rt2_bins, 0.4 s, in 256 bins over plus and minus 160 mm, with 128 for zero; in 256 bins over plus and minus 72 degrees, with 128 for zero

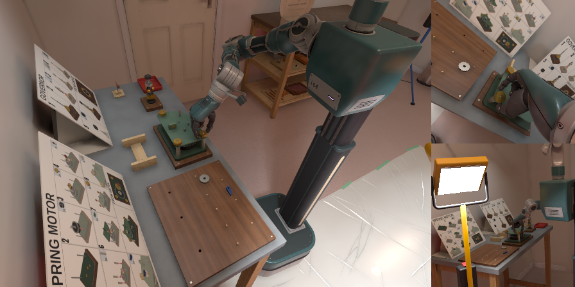R 430 -138 93, -1 0 -100, 99 17 -1, 18, tips 10 24 125, 22 68 126, 7 45 70, -10 43 61, -22 41 55. Base. Camera 658 470 671, -30 -65 -70, -93 36 7

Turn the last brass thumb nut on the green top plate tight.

0 128 128 128 128 128 128 255 132 140 127 126 116 126 128 128 128 128 128 128 128 128 128 128 128 128
